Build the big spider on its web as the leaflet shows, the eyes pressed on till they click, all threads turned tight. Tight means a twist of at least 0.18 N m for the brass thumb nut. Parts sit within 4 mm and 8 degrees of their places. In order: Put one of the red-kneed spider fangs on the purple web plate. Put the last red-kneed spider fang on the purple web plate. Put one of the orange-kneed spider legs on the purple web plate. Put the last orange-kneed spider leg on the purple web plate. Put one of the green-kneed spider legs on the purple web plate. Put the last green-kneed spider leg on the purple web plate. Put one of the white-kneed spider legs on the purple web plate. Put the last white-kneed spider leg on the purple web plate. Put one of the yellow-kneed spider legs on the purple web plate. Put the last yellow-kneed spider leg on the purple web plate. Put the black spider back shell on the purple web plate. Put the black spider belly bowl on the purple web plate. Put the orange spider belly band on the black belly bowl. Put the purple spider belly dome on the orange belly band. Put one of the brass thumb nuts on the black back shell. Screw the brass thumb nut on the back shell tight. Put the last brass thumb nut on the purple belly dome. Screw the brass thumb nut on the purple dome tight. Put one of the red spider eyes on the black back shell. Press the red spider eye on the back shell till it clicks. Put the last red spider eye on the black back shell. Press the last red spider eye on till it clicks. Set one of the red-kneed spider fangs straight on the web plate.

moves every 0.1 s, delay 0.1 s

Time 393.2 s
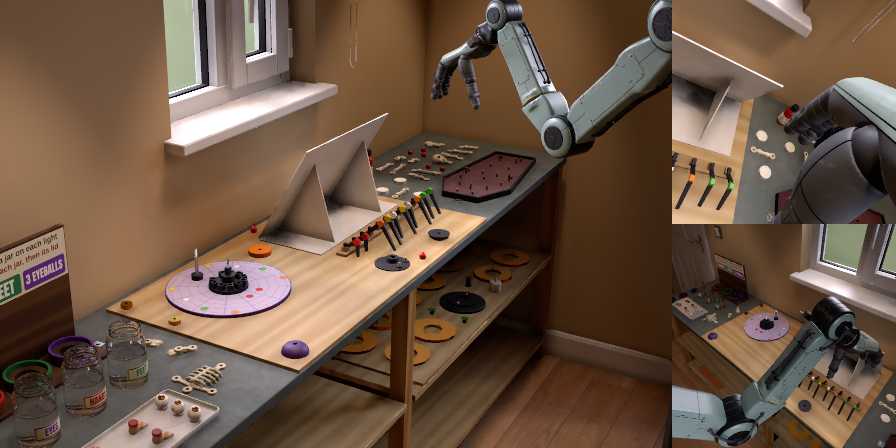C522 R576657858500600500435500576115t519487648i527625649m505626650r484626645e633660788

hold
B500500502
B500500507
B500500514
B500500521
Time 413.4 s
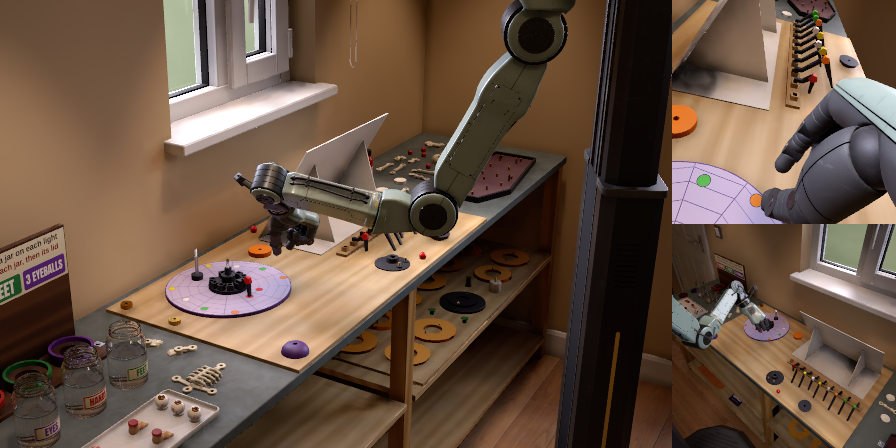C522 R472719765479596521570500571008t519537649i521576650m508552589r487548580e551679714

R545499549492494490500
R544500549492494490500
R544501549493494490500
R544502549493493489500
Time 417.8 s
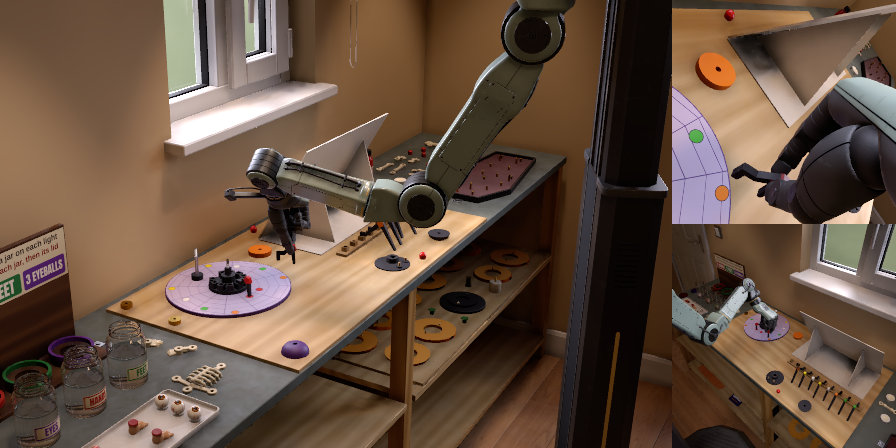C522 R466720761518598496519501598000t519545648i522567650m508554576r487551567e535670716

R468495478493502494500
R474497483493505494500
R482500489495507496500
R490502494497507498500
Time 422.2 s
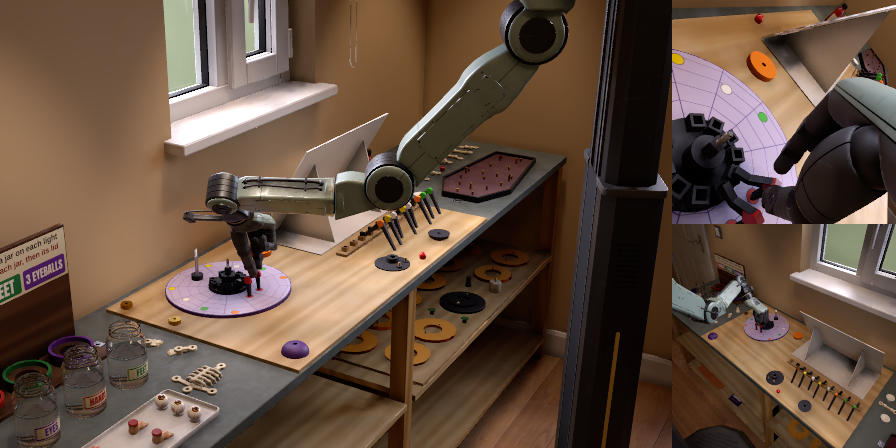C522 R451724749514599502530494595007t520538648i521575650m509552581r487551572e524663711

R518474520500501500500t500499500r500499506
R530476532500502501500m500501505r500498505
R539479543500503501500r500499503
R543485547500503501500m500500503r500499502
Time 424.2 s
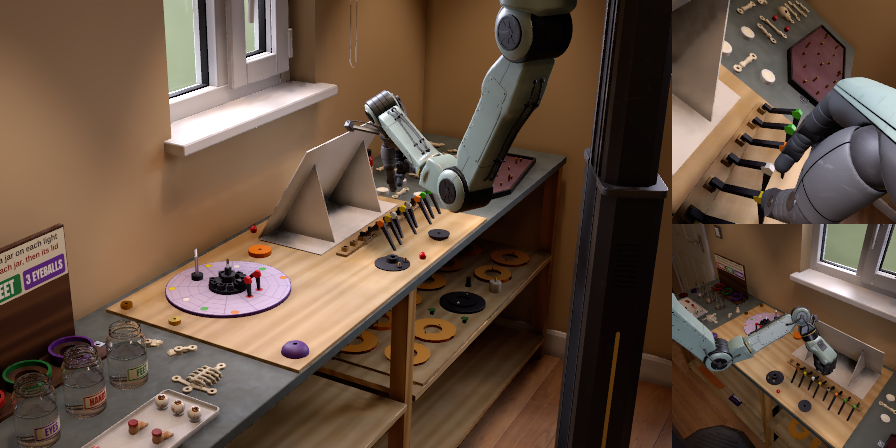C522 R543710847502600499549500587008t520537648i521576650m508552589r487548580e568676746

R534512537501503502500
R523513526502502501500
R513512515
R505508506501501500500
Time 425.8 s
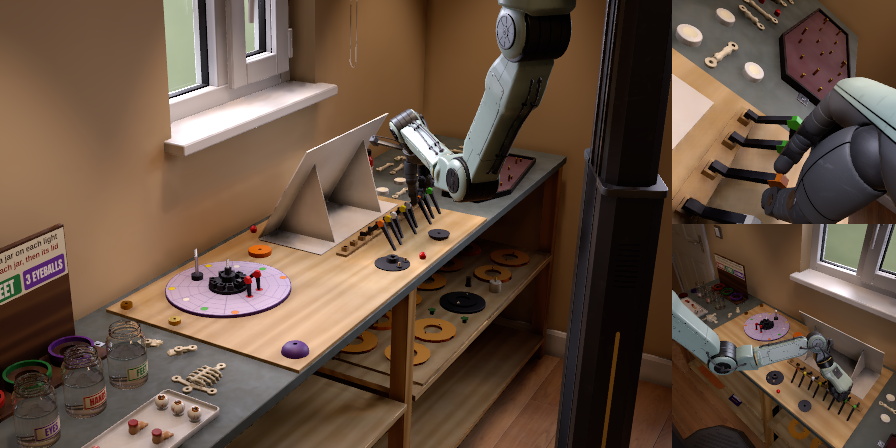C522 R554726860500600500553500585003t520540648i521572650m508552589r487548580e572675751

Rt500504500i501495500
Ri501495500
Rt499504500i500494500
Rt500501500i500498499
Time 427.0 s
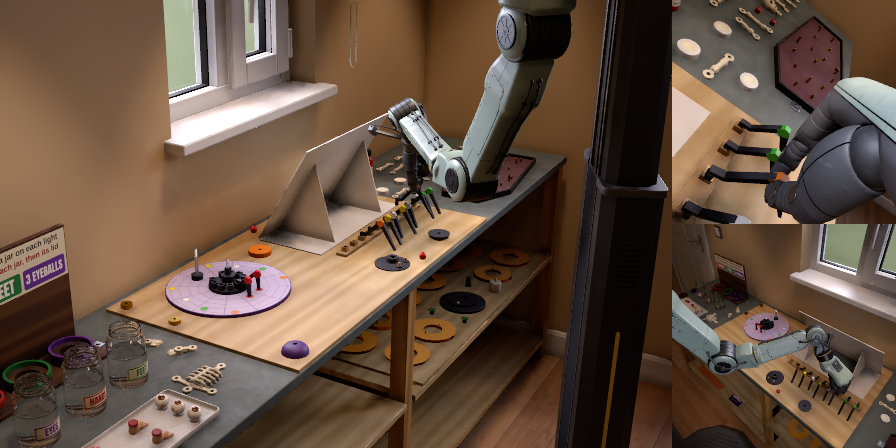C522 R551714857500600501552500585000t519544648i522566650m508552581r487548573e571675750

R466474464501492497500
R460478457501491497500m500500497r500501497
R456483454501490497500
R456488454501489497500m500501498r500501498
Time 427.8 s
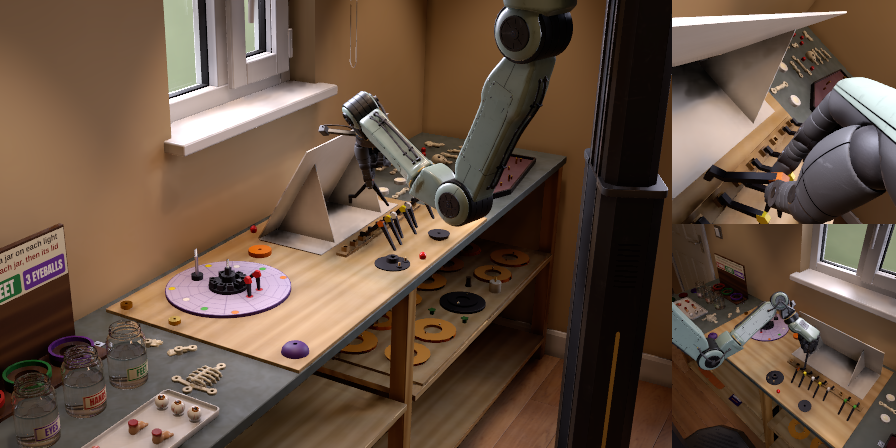C522 R515700820508599508524490597000t519544648i522566650m508554576r487551568e564681730

R455498452501489498500
R454499452502489498500
R454500452502489498500
R455502451502488498500
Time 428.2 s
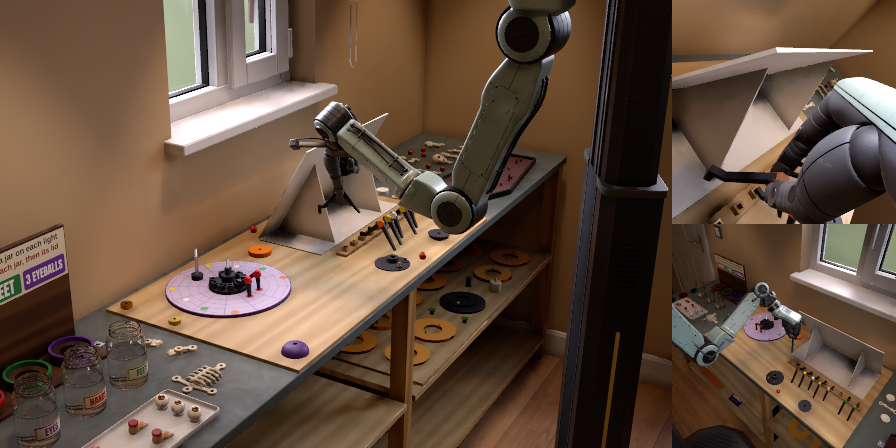C522 R492700796510598514505485599000t519544648i522566650m508554576r487552568e560681722

R455503452502488498500
R455504452503488498500
R455506453503488498500
R456510453503488498500
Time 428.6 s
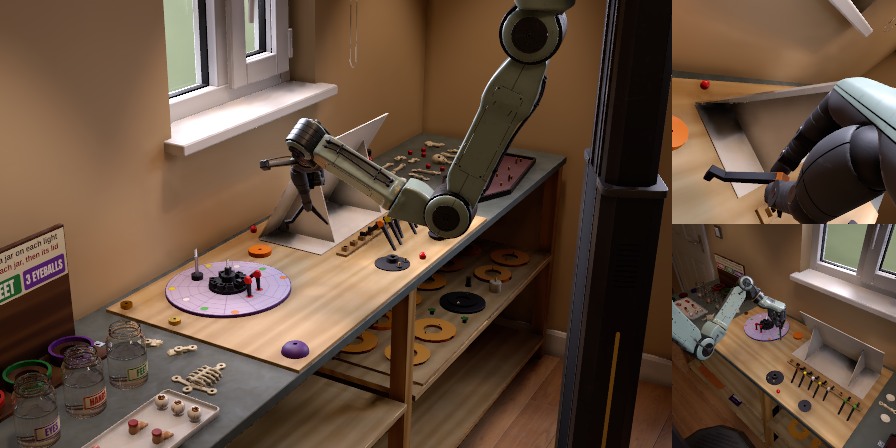C522 R475701778511597521489481598000t519544648i522566650m508554576r487552568e554680716

R457512454503488499500
R462515459502488499500
R469517466502489500500
R480517478501493500500
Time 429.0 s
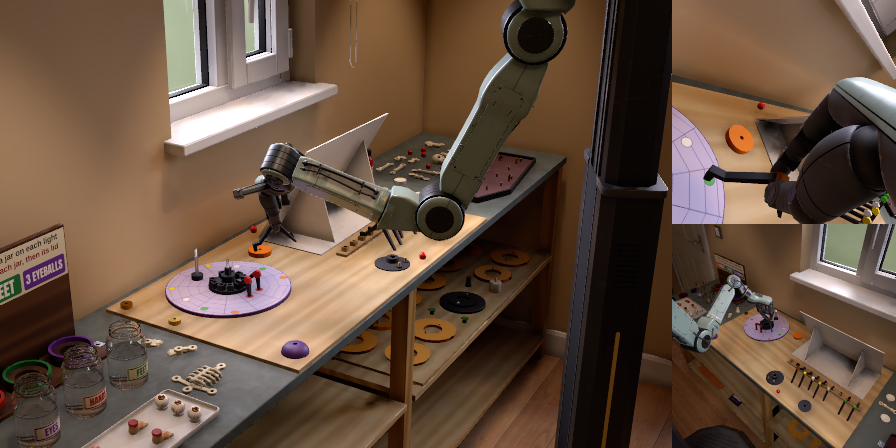C522 R457708760509596527471476593000t519544648i522566650m508554576r487552568e549678710

R490516489500496500500t503510497
R496510496500498501500
hold
R500500500
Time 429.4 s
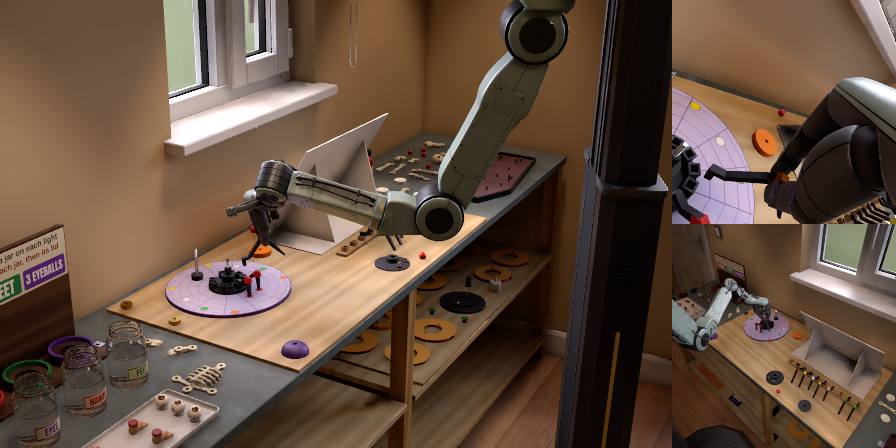C522 R455712758508596528469476592000t520544648i522566650m508554576r487552568e549678709

hold
R500501500
R500505501499500500500
R501509501498500501500
R501510501
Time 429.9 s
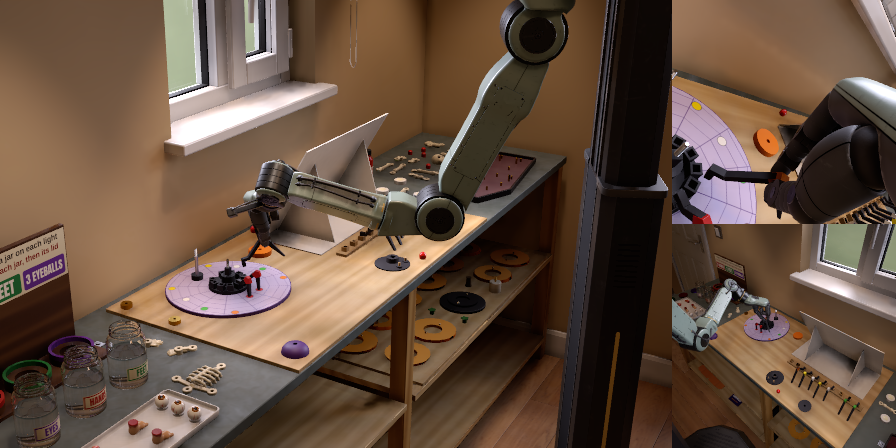C522 R455713758508596527469477592000t520544648i522566650m508554576r487552568e549679709

R501509500
R500507500
R499505500
R499504500
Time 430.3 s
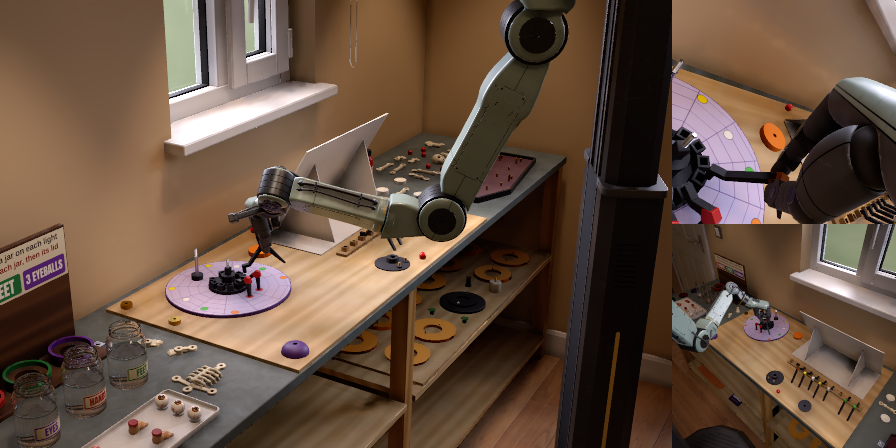C522 R455717758507596526469477592000t520544648i522566650m508554576r487552568e550679709

R500503499
R501502498
R501501497
hold
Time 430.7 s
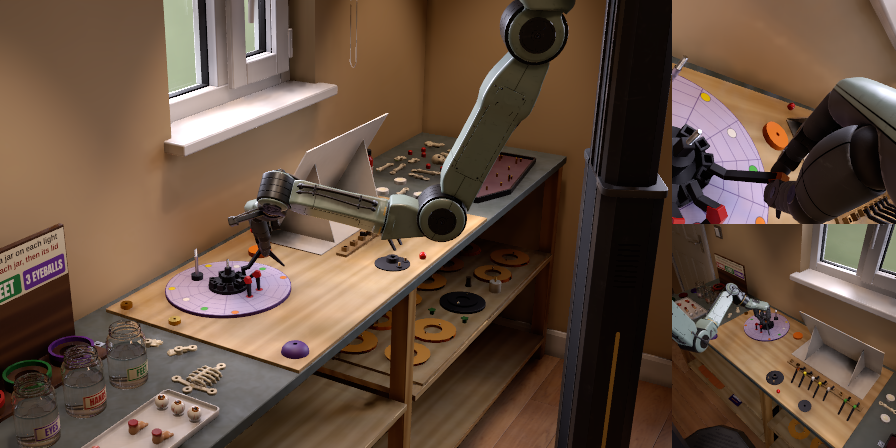C522 R455718757507596526469477592000t520544648i522566650m508554576r487552568e550679709

R500500498
R499500499
R498500499
R497500499
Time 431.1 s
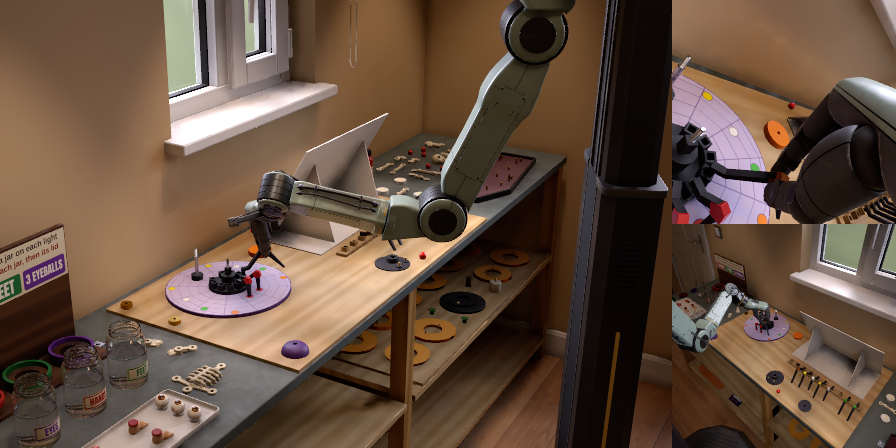C522 R455719757507596526469477592000t520544648i522566650m508554576r487552568e550679709

R498501500498500500500
R501504505493500503500
R504507511488500505500
R505509513485500506500
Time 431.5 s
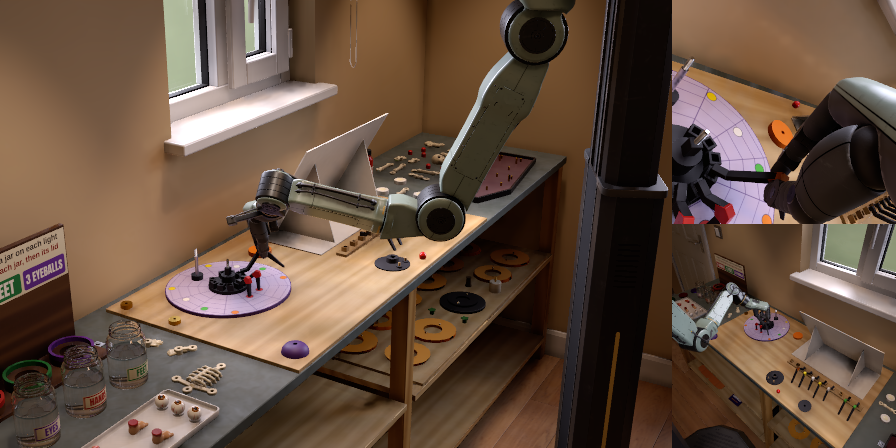C522 R455720758504598519470483594000t520544648i522566650m508554576r487552568e551679711

R504509512486499506500
R503507507492499504500
R501505502
hold
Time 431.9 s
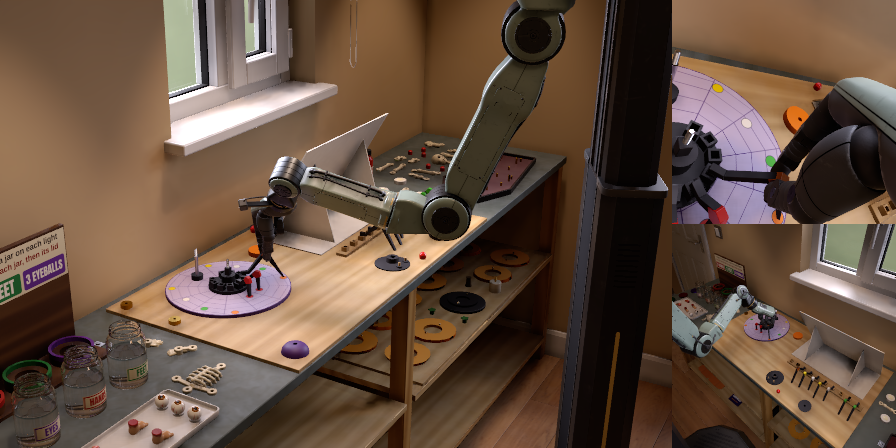C522 R456723761497600503470496595000t520544648i522566650m508554576r487552568e554680714

hold
hold
R500501500t501507498i501492497
Rt500502499i500497499
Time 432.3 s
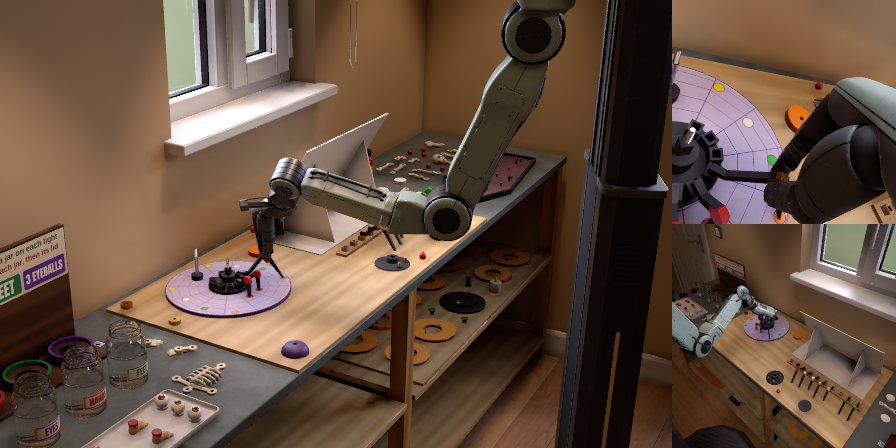C522 R456724761497600504470496595000t520544648i522566650m508554576r487552568e554680714

Rt500499500i500501500
R500500500
Rt500499500i500501500
R500499500i500501500
R500497500t500497500i499503500
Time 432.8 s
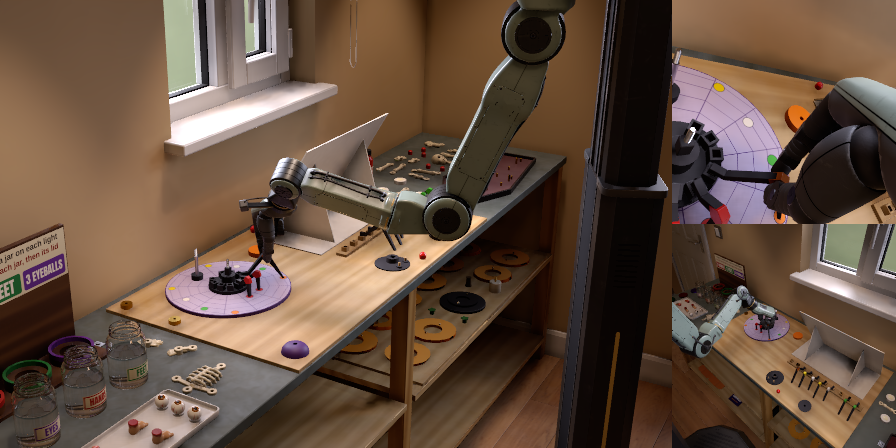C522 R456724761497600504470496595000t519542648i522568651m508554576r487552568e554680714

R500494500t501493500i499509499m500499503r500499503
R500488500t500494500m500497505r500497507
R502483502500499500500i499506500m500499508r500497508
R510483508500494499500t499500500m500500505r500498507
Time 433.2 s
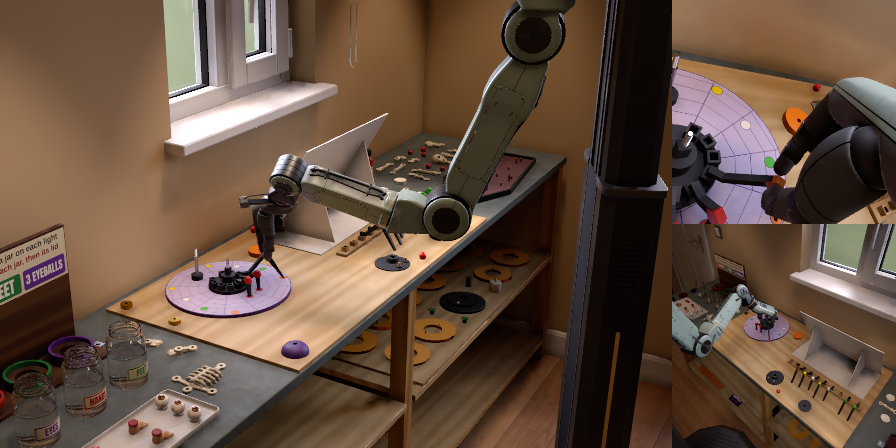C522 R456720761497600504470496595009t520536648i521575650m508552580r487549573e554680714

R519486515500488497500t500501500m500500503r500500505
R525491520501481495500i500499500m500500503
R527494522503475495500r500500502
R528496522504474495500m500500503
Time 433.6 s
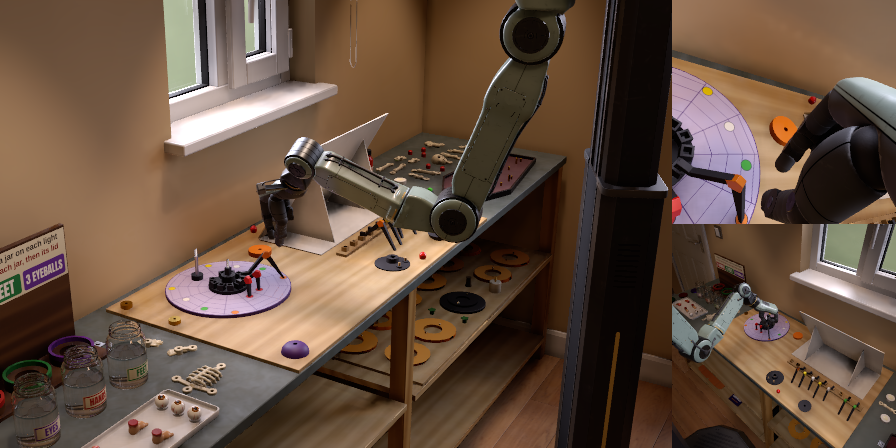C522 R465714768501600505449497586009t519536648i521577650m508552585r487549579e564683715

R528497521504474495500m499500503
R528498521504474495500
R528498521505474496500m500501502
R528498520505475496500
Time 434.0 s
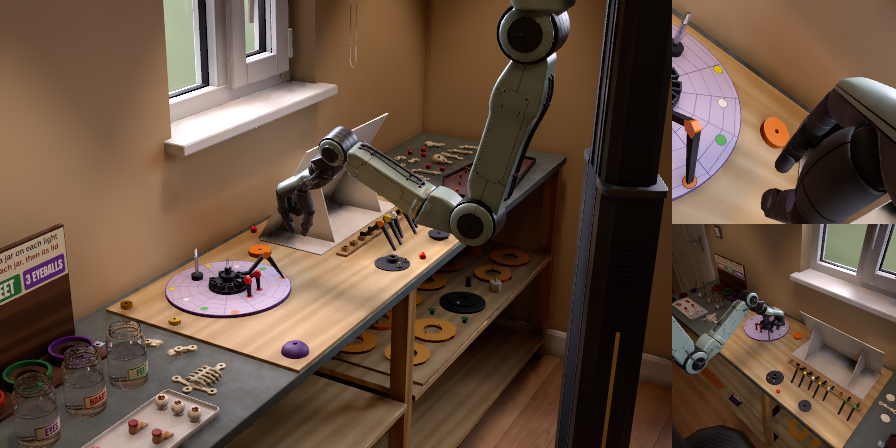C522 R478713778505599512419497559008t519537648i521576650m508552588r487548580e573685716

R528499520505475496500
R527500520505475497500
R528501520506475498500
R528500520506475498500
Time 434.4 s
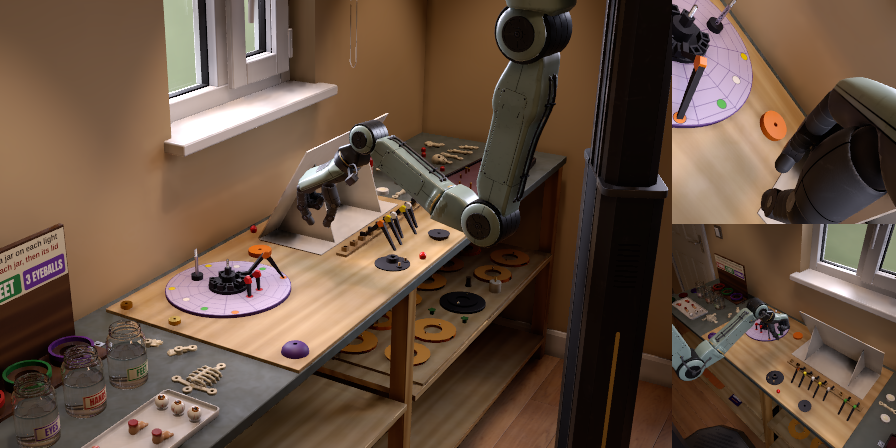C522 R491712788502597523402497519009t519537648i521576650m508552589r487548580e579686717

R528500521506475499500
R528500521506475499500
R529501521506474499500
R529502521506473500500
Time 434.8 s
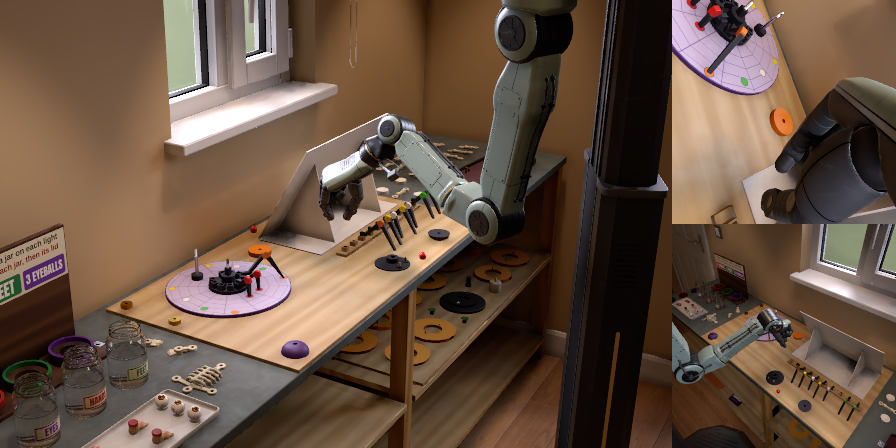C522 R504712797492595532402498480009t519537648i521576650m508552589r487548580e580685721

R530502522506473501500
R531502523506472502500
R532503524506470502500
R531505523506470503500
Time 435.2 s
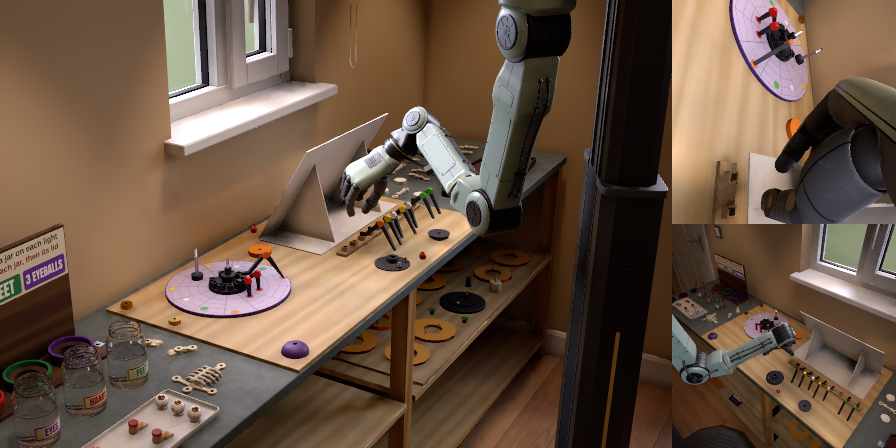C522 R517713807473590533420499440009t519537648i521576650m508552589r487548580e580683732

R526505520505473503500
R521505516503477502500
R514505511502484501500
R508505506501491501500
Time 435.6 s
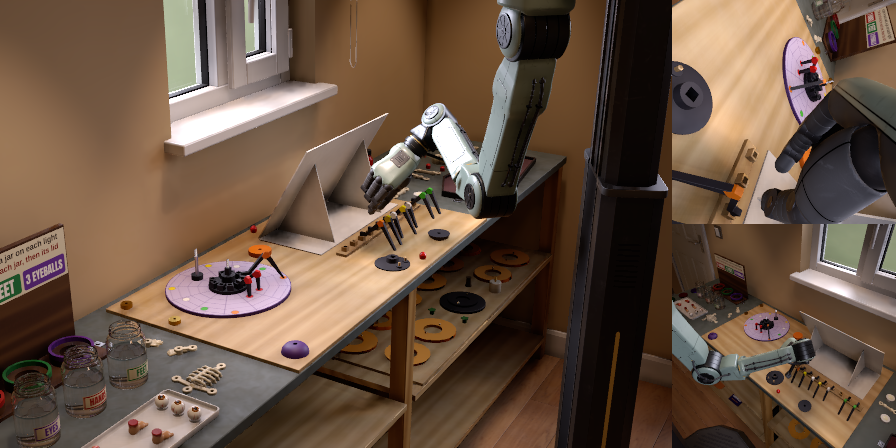C522 R525715813459587527443499418009t519537648i521576650m508552589r487548580e581679744

hold
R500501501
hold
R500500500
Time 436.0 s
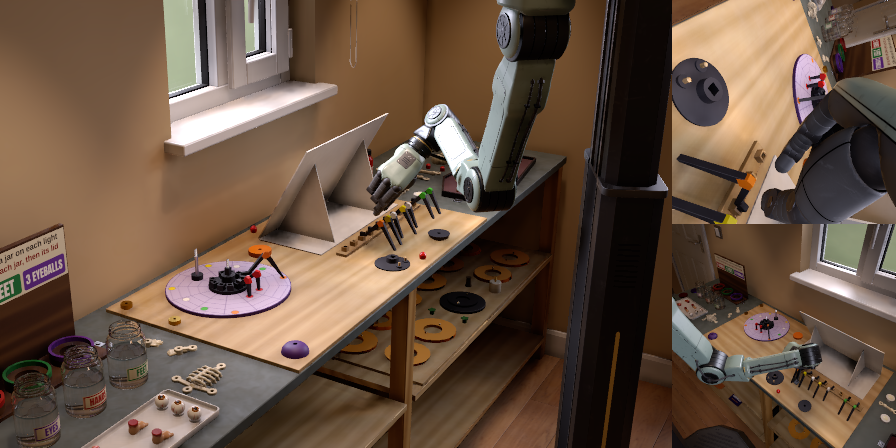C522 R526716814457586526448499415009t519537648i521576650m508552589r487548580e581679746

R500502500
R500508500500500499500
R500514499
R500516499
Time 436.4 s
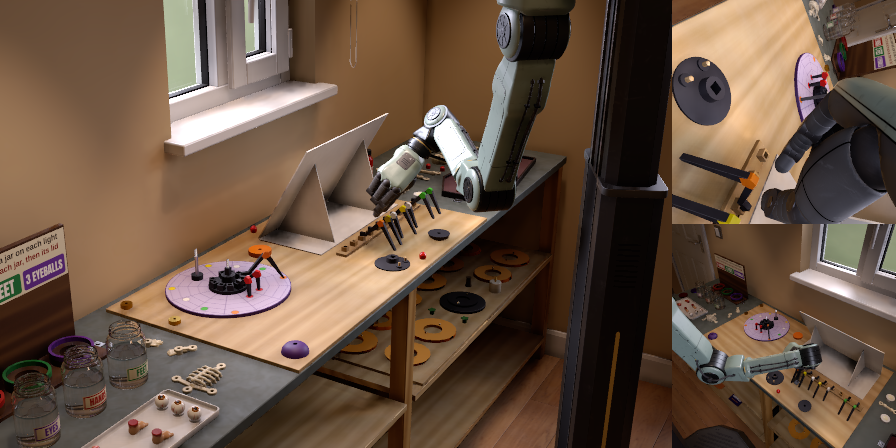C522 R526718814458587526448500415009t519537648i521576650m508552589r487548580e581679745

R500515500
R500512500
R500509500t500501500i500497500
R500505500t500504500i501495500
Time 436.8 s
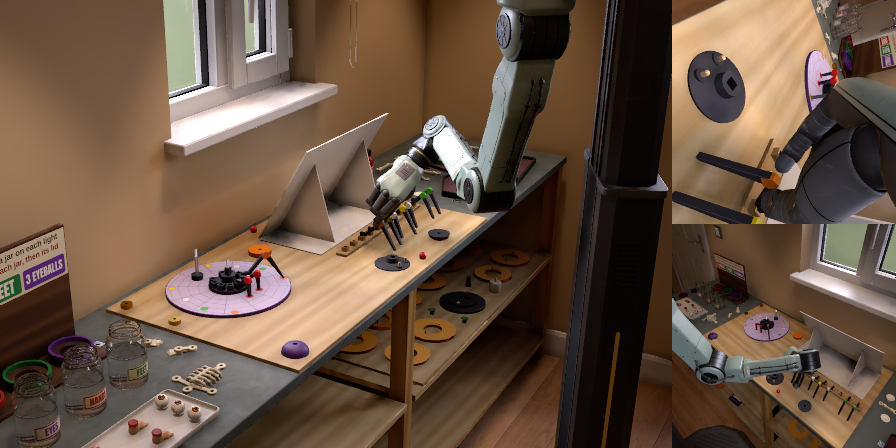C522 R526724814458587526448500415009t519537648i521576650m508552589r487548580e581679745

R500502500i501495500
Rt500504500i501495500
Rt500503500i500495500
Rt500503500i500495500
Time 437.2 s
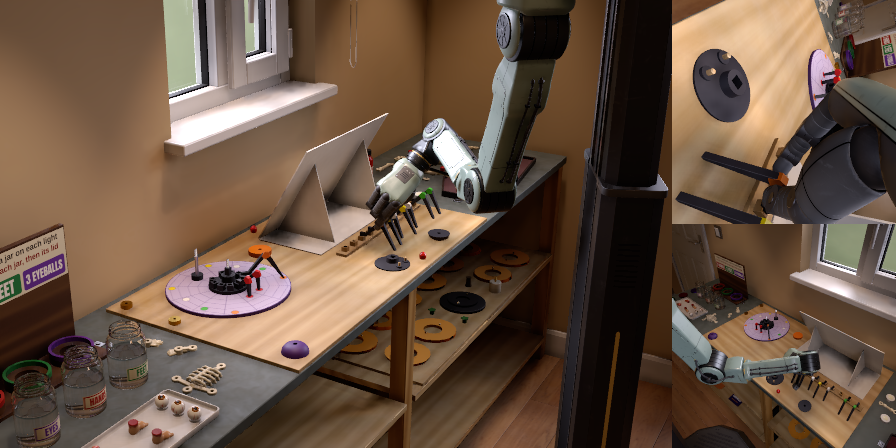C522 R526725814458587526448500415000t520541648i522569650m508552589r487548580e581679744

Rt500503500i501495500
Rt500501500i501495500
R500498500t500503499i501496498
R500495500t501507498i501493497m500500497r500500497
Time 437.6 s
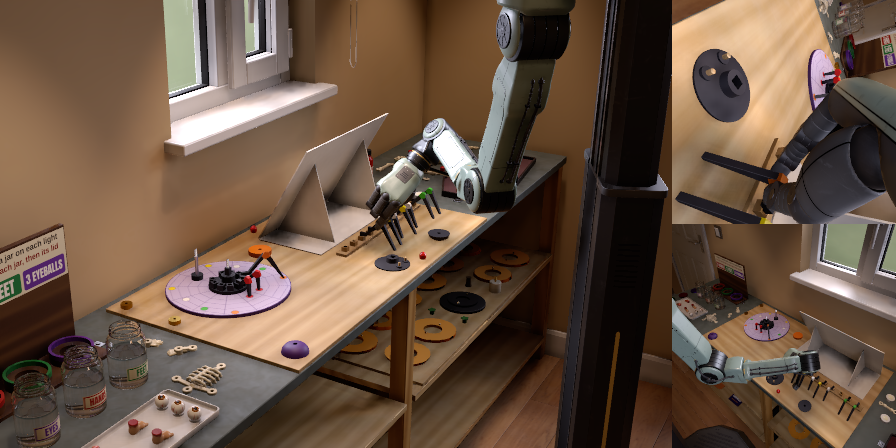C522 R526725814458587526448500415000t520542649i522565651m508552589r487548580e581679744

R500491500t501511497i501491496m500500496r500500496
R500487500t501510497
R499483499t501510497m500500496r500500496
R496475497i502490497m500500496
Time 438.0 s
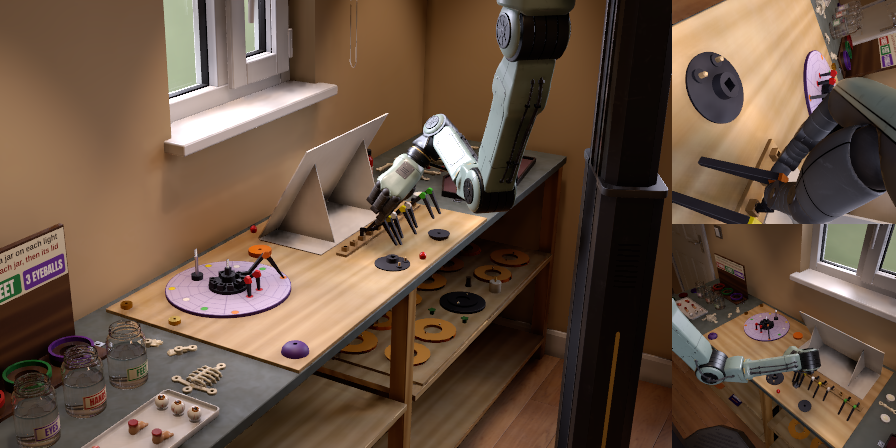C522 R526721814458587526447500415000t519543648i522566650m508553585r487548576e581679745

R491467491500501500500m500500496r500500497
R481460482500504499500m500500496r500501497
R471459472500506498500
R463463465500509498500m500500496r500501497
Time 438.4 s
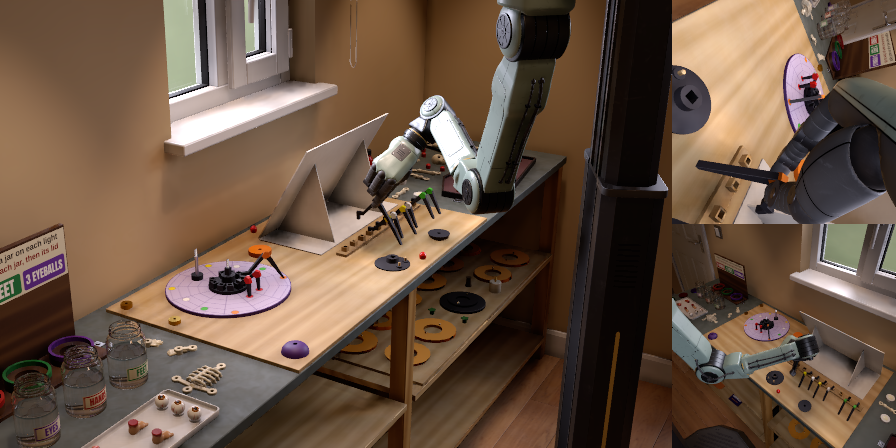C522 R520705809460587528444501417000t519544648i523565650m508553580r487549571e578680742

R458470461499511498500
R455476458499511499500t502509497m500501497r500501498
R455480457499512499500
R455483457499512498500m500501499r499501498
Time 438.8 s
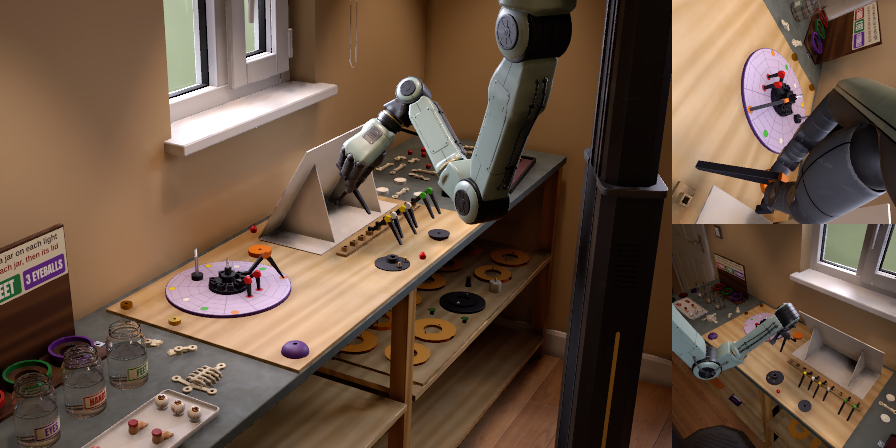C522 R502693792469589534431503427000t519544648i523565650m508553576r487550569e573682732

R455486458499512498500
R454489458499511499500
R454490458499511499500
R455492458498512499500
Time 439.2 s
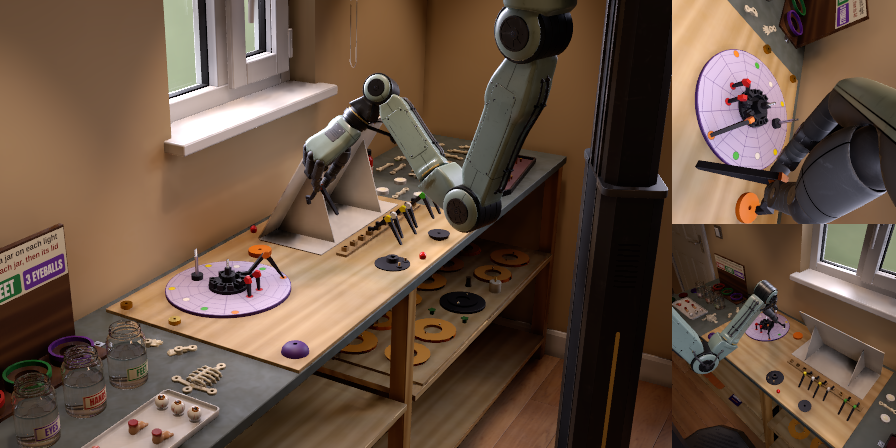C522 R480686772480590538418506443000t520544648i523565650m508554576r486551567e566682726

R454493457498512499500
R453495456499512499500
R452496456499513498500
R452499456498513498500
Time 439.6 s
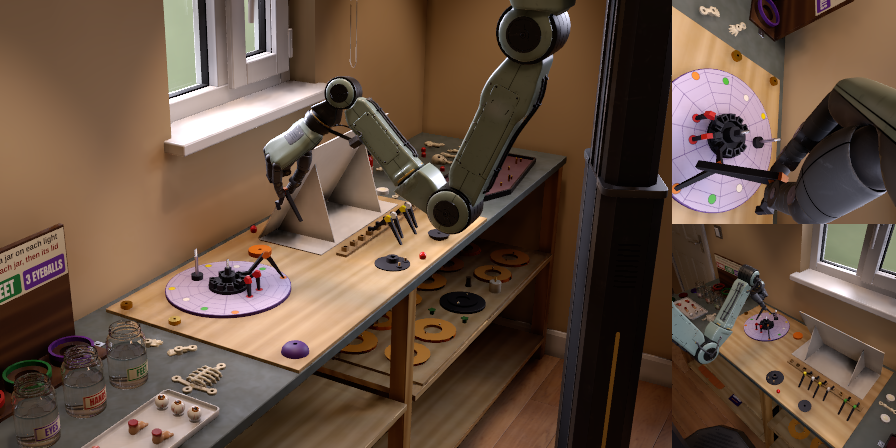C522 R463684755489592539410507458000t520544648i523565650m508554576r486551567e554679721

R452500456498513499500
R456501459498513499500
R462503465498512499500
R472505474499509499500
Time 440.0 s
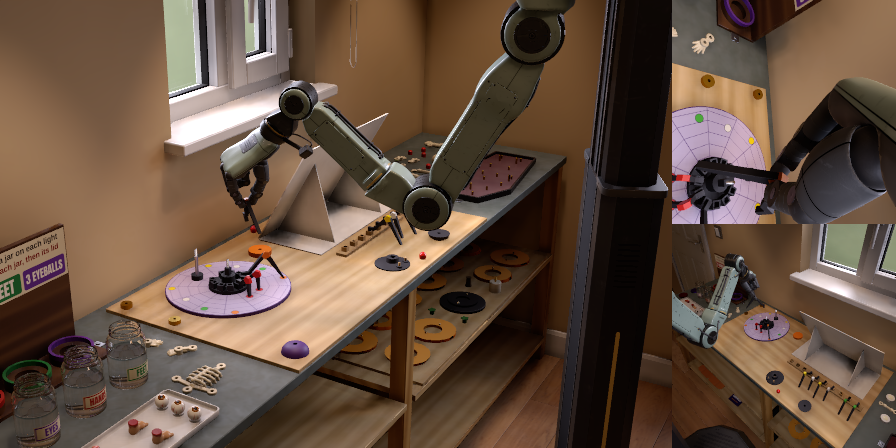C522 R442684736501593536403509479000t520544648i523565650m508554576r486551567e540674714

R482506483499505500500
R491504492499502501500
R497502498500501501500t503509498r500501500
hold
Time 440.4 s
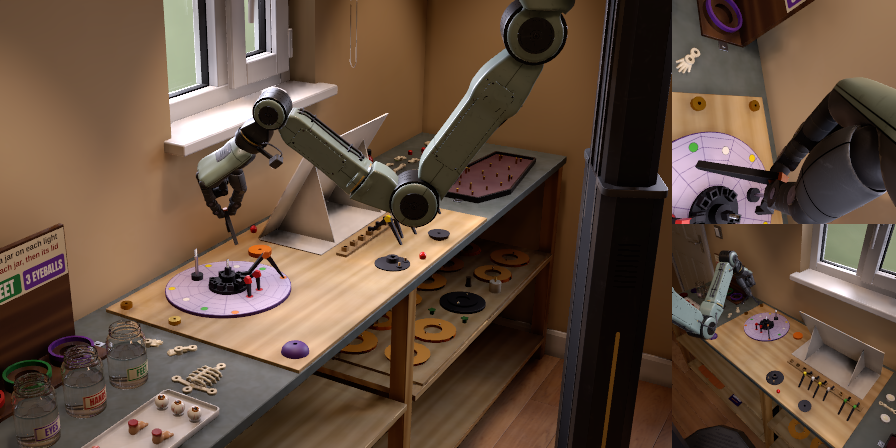C522 R436686731503593536402509484000t520543648i523565650m508554576r486551567e536672712

hold
hold
R500504501e500504501
R501511501e500511500
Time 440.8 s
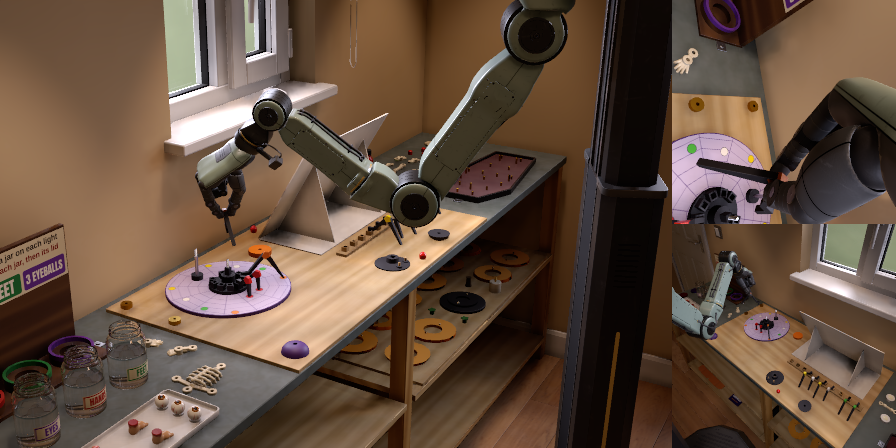C522 R436686731503593536402509484000t520543648i523565650m508554576r486552567e537673712

R501518500e500518500
R500523500e500521500
R500526500e501522500
R500525500e501521500
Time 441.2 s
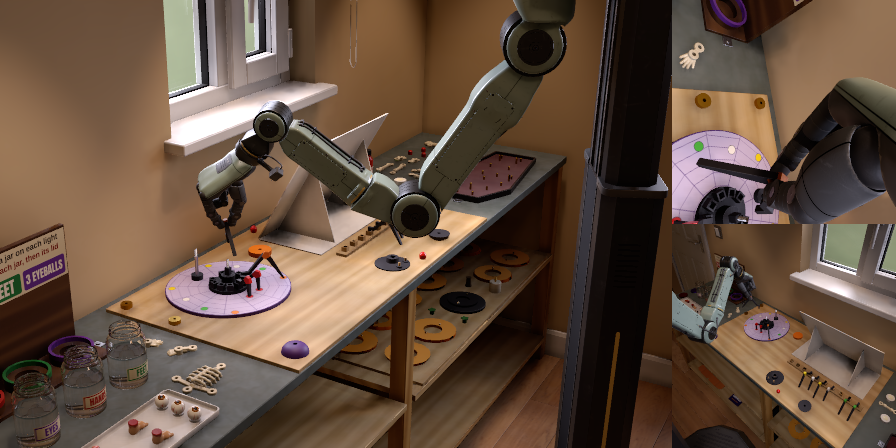C522 R436695731503593536402509484000t520543648i523565650m508554576r486552567e537682712

R500521500e500520500
R500518500e499519500
R500518500e499519500
R500519500e499520500
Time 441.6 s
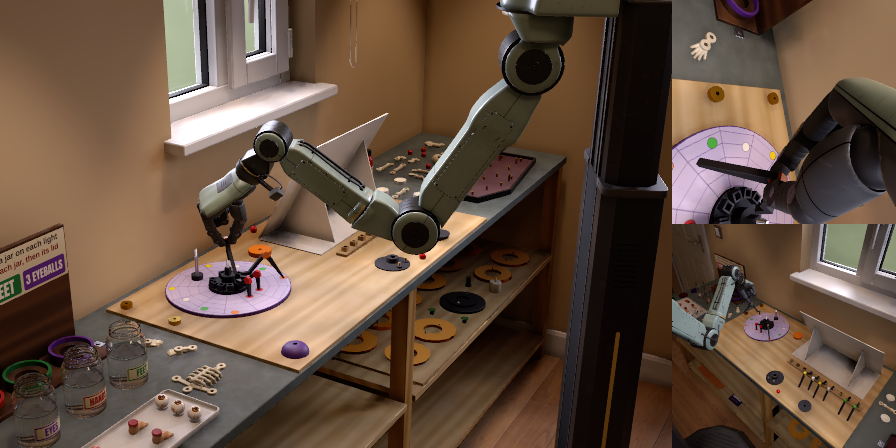C522 R436705731503593536402509484000t520543648i523565650m508554576r486552567e537690712

R500520500e499520500
R500516500e498519500
R500509500e497513500
hold
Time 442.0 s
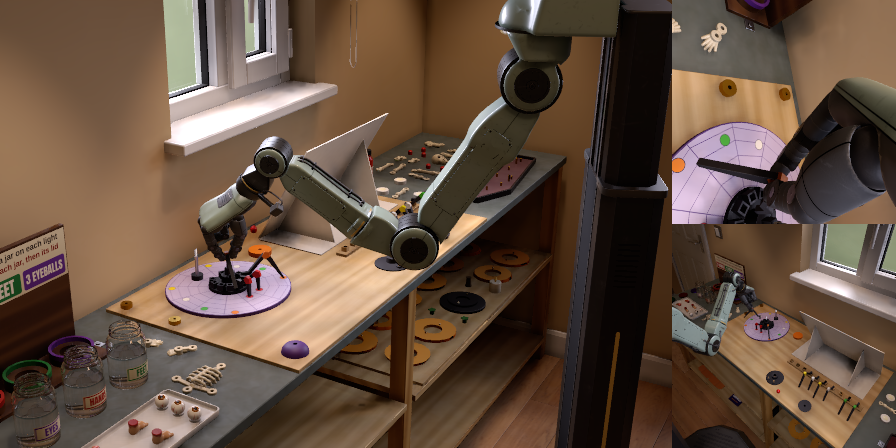C522 R436712731503593536402509484000t520543648i523565650m508554576r486552567e537698712

hold
hold
hold
R500505500500501500500
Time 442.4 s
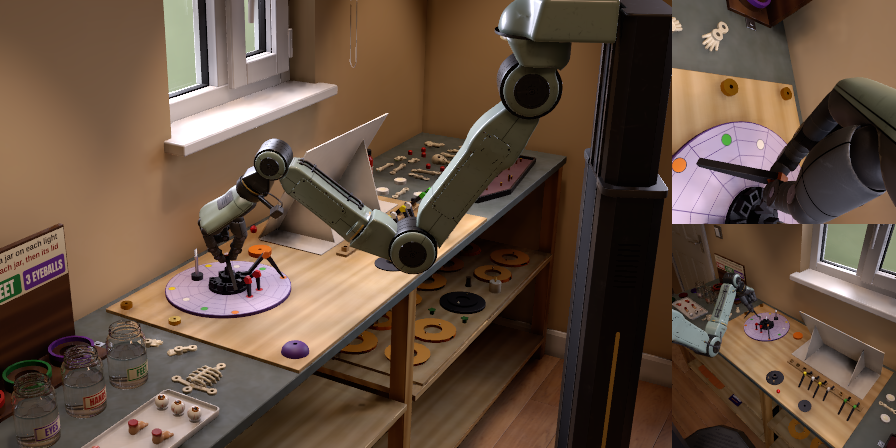C522 R436712731503593536402509484000t520543648i523565650m508554576r486552567e537698712

R500510500500503500500
R500511500
R500510500
R500507500
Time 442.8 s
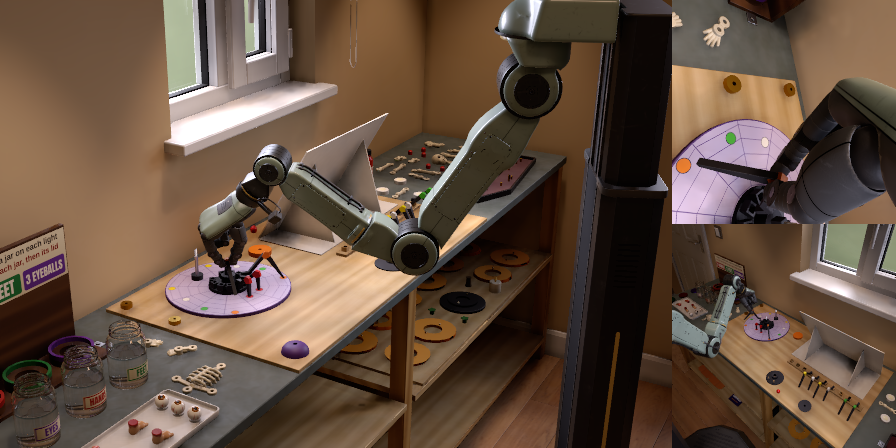C522 R436716731504593536401509487000t520543648i523565650m508554576r486552567e538699712

R500505500
R500504500
R500504500
R498502500
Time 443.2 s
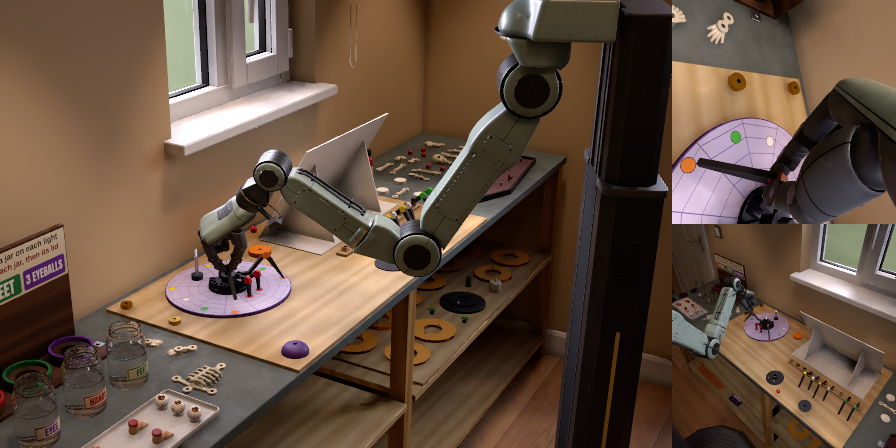C522 R436718731504593536401509487000t520543648i523565650m508554576r486552567e539700711

R497501500
R497500500
R498500501
R499500502
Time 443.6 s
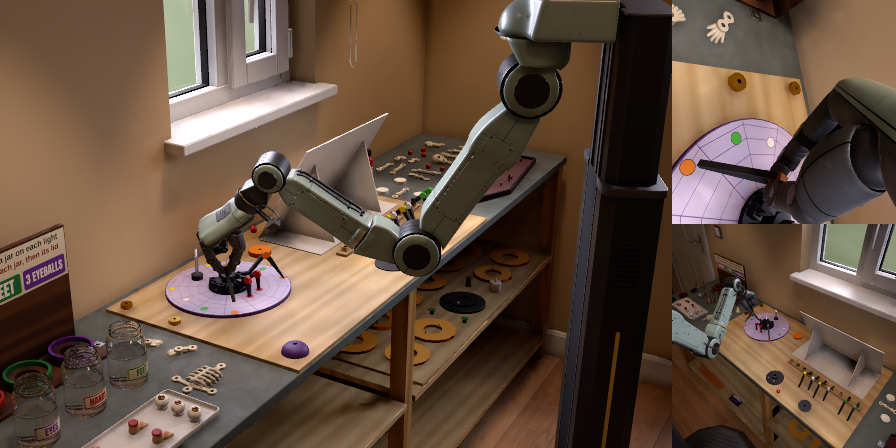C522 R435718731504593536401509487000t520543648i523565650m508554576r486552567e538699712

R500500502
R500501502t503510497
R501502502501500501500
R505505499504500506500
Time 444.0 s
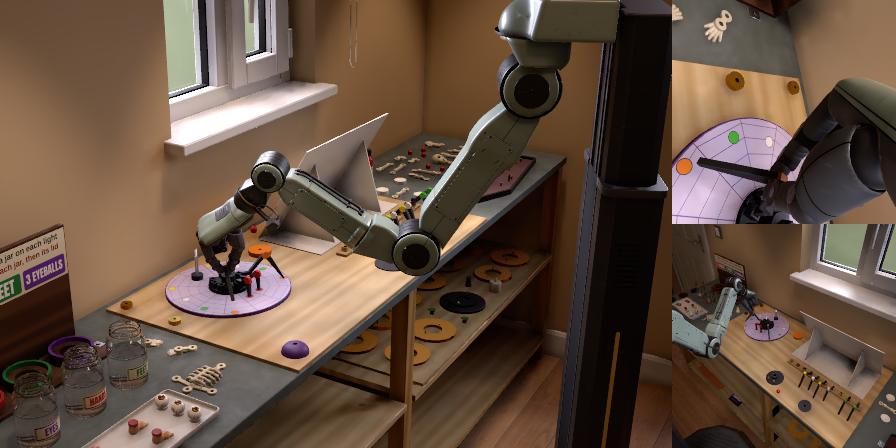C522 R435719732504593536401509487000t521544648i523565650m508554576r486552567e539699712

R509507495507500511500
R512510493509499513500
R511511493509499513500
R507509496505499508500
